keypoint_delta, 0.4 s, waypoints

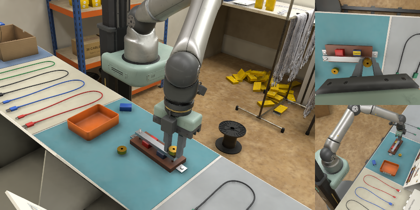R 67 479 570, 0 100 -1, 80 0 -60, 26. Base. Camera 1337, 3 52 85, 100 -5 0

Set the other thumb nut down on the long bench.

R499500500502500463502500536 B500500500
